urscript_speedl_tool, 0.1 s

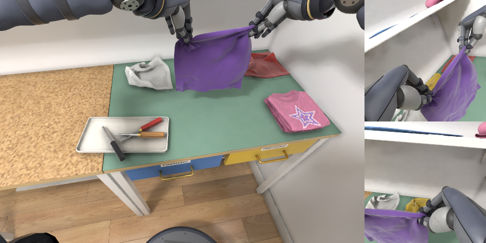R 196 232 508, -57 81 15, 2 -17 98, 0, tips 15 40 124, 25 48 125, 5 48 126, -13 47 121, -28 49 109. L 14 231 474, 30 93 21, -33 31 -89, 0, tips 14 -40 125, 19 -53 126, 4 -51 125, -12 -47 122, -28 -49 109. Base. Head 5 52. Camera 1342, 0 79 62, 100 0 0

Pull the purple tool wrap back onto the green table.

speedl(in_tool([0.000, 0.000, 0.000, 0.00, 0.00, 0.00]), a=5) # right
rq_move(255) # right
set_thumb([0.000, 0.000, 0.000]) # right
set_index([0.000, 0.000, 0.000]) # right
set_middle([0.000, 0.000, 0.000]) # right
set_ring([0.000, 0.000, 0.000]) # right
set_little([0.000, 0.000, 0.000]) # right
speedl(in_tool([0.000, 0.000, 0.000, 0.00, 0.00, 0.00]), a=5) # left
rq_move(255) # left
set_thumb([0.000, 0.000, 0.000]) # left
set_index([0.000, 0.000, 0.000]) # left
set_middle([0.000, 0.000, 0.000]) # left
set_ring([0.000, 0.000, 0.000]) # left
set_little([0.000, 0.000, 0.000]) # left
set_base([0.000, 0.000, 0.00])
set_head([0.00, 0.00])
